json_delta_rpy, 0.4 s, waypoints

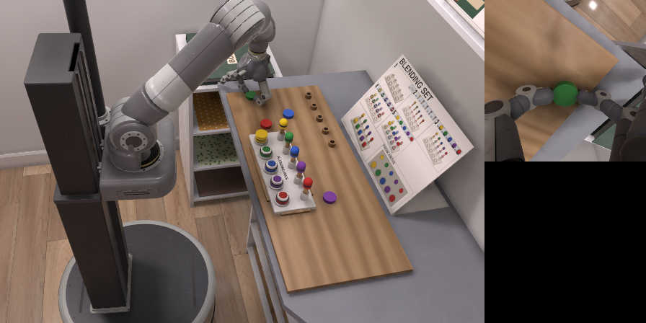R 437 362 20, -2 3 -100, -59 81 3, 32, tips 0 -29 157, 30 119 162, 0 26 159, -30 118 162. Base. Camera 179 -943 1098, 13 67 -73, 99 -12 7

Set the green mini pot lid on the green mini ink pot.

{"arm": {"position": {"x": 0.1, "y": -8.2, "z": 36.4}, "grip": 0.11, "thumb": {"thumb_x": 0.0, "thumb_y": 15.3, "thumb_z": -7.0}, "index": {"index_x": 0.0, "index_y": -12.6, "index_z": 8.3}, "middle": {"middle_x": 0.0, "middle_y": -24.8, "middle_z": -11.9}, "ring": {"ring_x": 0.0, "ring_y": -12.6, "ring_z": 8.3}}}
